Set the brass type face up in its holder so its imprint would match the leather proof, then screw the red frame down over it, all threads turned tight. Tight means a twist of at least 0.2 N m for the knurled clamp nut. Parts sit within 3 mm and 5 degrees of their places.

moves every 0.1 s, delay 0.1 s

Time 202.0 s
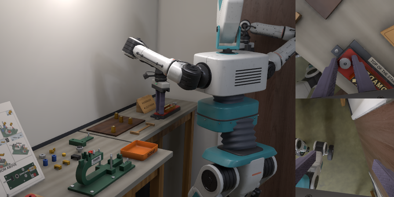C514 R630601807500600500582500558128e700547785 L518651777500600500456500590029e483557716

hold
L500500499500500500500
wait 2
L500500499500524500500
L500500499500548500500
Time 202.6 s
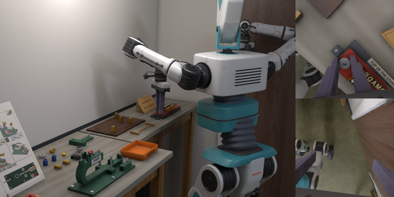C514 R630601807500600500582500558128e700547785 L518651778500600500460500592025e483557716

L500500499500556500500e498506500
L500500499500557500500
L500500499500557500500
L500500498500557500500
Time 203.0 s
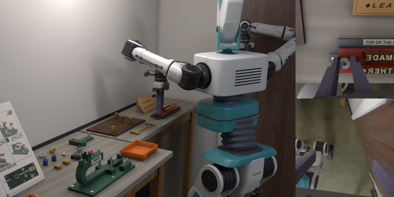C514 R630601807500600500582500558128e700547785 L518651778500600500532500595025e482560716

L500500498500557500500
L500500498500557500500
L500500498500557500500e499504500
L500500498500557500500
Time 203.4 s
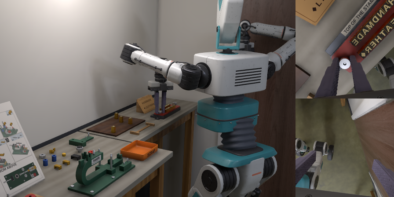C514 R630601807500600500582500558128e700547785 L518651778500600500596500527025e480564715

L499500498500557500500
L499500498499557500500
L499500498499556501500
L499500498500556501500e499503499
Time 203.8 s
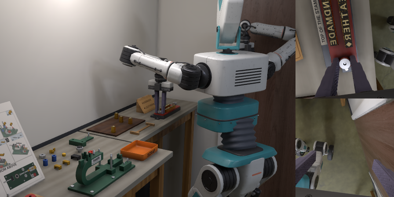C514 R630601807500600500582500558128e700547785 L518651778500600500583500444025e480566715

L498500498500557500500
L498500498500557500500
L498500498500557501500
L498500499500557501500e500502501
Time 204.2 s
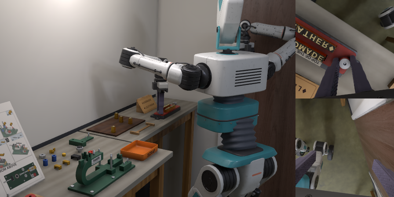C514 R630601807500600500582500558128e700547785 L518651778501600500512500401025e479569715

L498500499500556501500
L498500499500556501500
L499500499500557500500
L500500498499558500500
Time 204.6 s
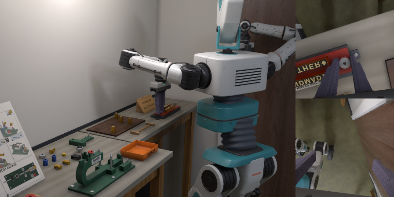C514 R630601807500600500582500558128e700547785 L518651778500600501433501426025e479570715

L499500499500558501500e500501500
L499500499500554501500
L499500500500533500500
L499500500500512500500
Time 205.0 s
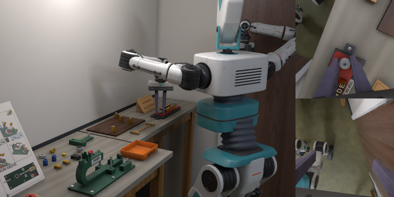C514 R630601807500600500582500558128e700547785 L518651777500600500400500496025e478572714

hold
hold
L499500500500507501500
L499500500500514501500
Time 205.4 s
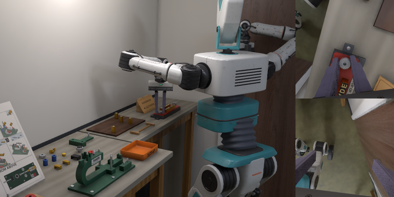C514 R630601807500600500582500558128e700547785 L518651777500600500400500502025e478572714

L499500500500510500500
hold
L499500500500501500500
hold
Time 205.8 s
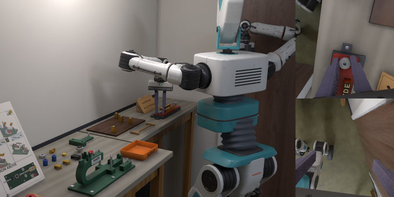C514 R630601807500600500582500558128e700547785 L518651777500600500401500514024e478572714

hold
L499500500500514500500
L499500500500526500500
L499500500500519500500
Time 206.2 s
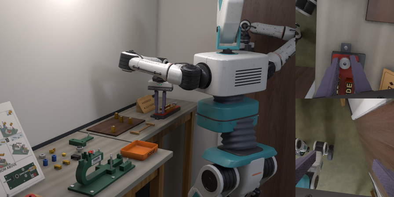C514 R630601807500600500582500558128e700547785 L518651777500600500404500528025e478573714

L499500500500508501500
hold
hold
L500500500500501500510
L500500500500501500508
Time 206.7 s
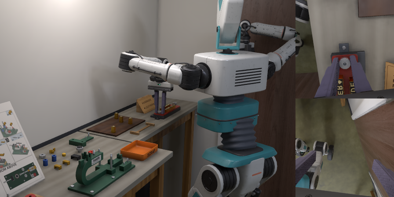C514 R630601807500600500582500558128e700547785 L518651777500600500408500539024e478573714

hold
hold
hold
hold
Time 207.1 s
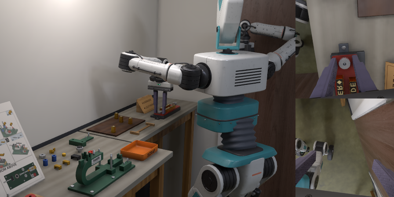C514 R630601807500600500582500558128e700547785 L518651777500600500408500539034e478573714

hold
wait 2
L500493500
L500485500500499500503
L501481501500494500500
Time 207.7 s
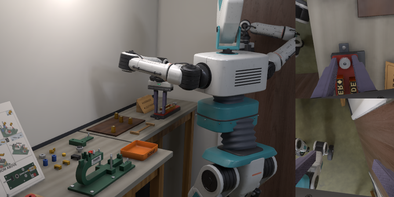C514 R630601807500600500582500558128e700547785 L518650777500600500408500539032e478573714

L501481504500486500500
L504488508500472500500e506488506
L506496511500459500500
L507500512500452500500
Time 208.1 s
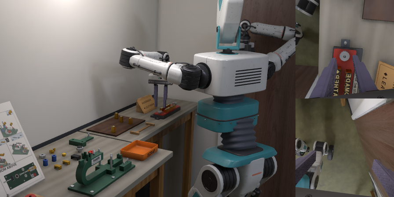C514 R630601807500600500582500558128e700547785 L518643779500600500403500524035e479568715

L506500513500449500500
L506500513500448500500
L507500513500448500500e510493511
L508500514500449500500
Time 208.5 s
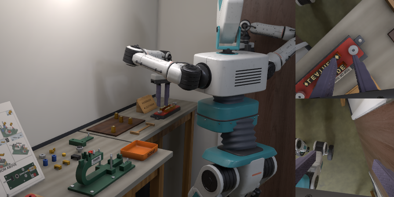C514 R630601807500600500582500558128e700547785 L521643784500600500413500452035e483567721

L507500514500449500500
L507500513501448500500
L507500513501448500500
L507500513500448500500
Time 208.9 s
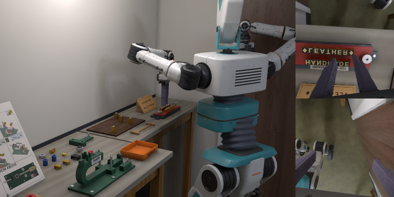C514 R630601807500600500582500558128e700547785 L525643791500600500483500401035e489564726

L507500513500448500500e513493510
L506500514501449500500e513493510
L506500514501449500500e513495510
L507500513500448500500
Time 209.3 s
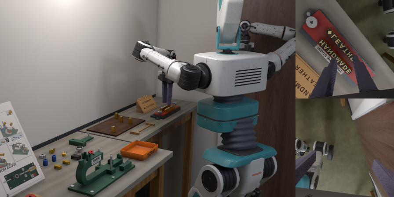C514 R630601807500600500582500558128e700547785 L528643797500600500559500419035e494562731

L507500513500448500500
L507500513501449500500
L507500513501449500500
L507500513500448500500
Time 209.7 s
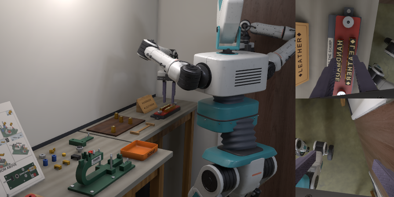C514 R630601807500600500582500558128e700547785 L530643802500600500597500476035e500561736

L507500514500448500500
L507500514500448501500
L507500513500448501500e519496509
L506500513500449500500e518497508
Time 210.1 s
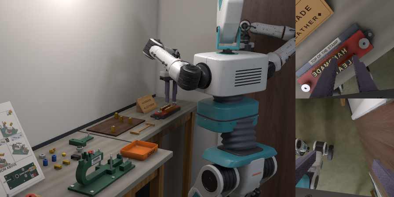C514 R630601807500600500582500558128e700547785 L534643809500600500579500561035e508561740

L507499514501449500500
L507500513501448500500
L507500513500448500500
L507500513500450500500
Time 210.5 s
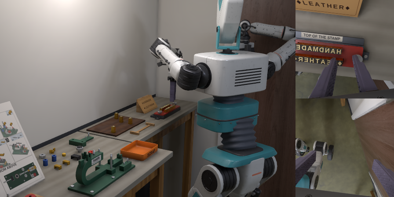C514 R630601807500600500582500558128e700547785 L537643815500600500511500599035e516560744

L507501512500453500500e515510508
L505502510500460500500e512511507
L503504508500470501500
L502507504500484501500
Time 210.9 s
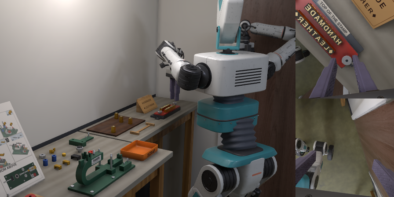C514 R630601807500600500582500558128e700547785 L540643820500600500449500586035e523564748

L501508501500494500500
L499506500
hold
hold
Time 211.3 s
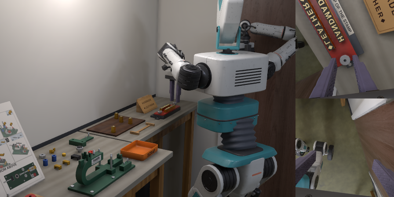C514 R630601807500600500582500558128e700547785 L540646821500600500431500573035e525566749

hold
L501501500
L501502500
L501506500
L500510500
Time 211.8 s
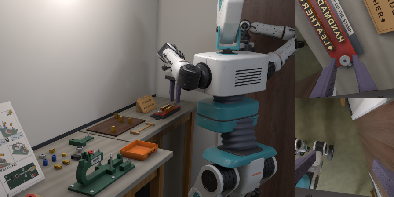C514 R630601807500600500582500558128e700547785 L540647821500600500432500573035e525566749

L500509500
L500506500
L500503500
hold
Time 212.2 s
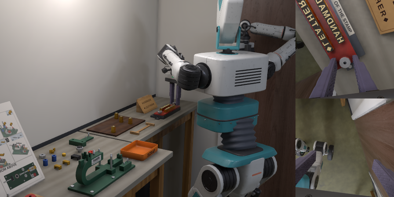C514 R630601807500600500582500558128e700547785 L541650821500600500432500573035e525568749

L500500500500500500464
hold
hold
hold
hold
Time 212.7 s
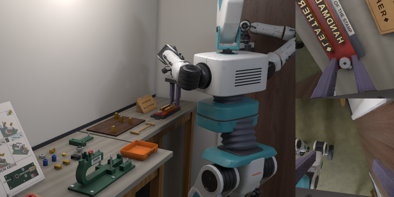C514 R630601807500600500582500558128e700547785 L540650821500600500432500573025e525569749

hold
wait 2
L501500500500525500500e496506500
L501500500500550500500
L501500500500557500500
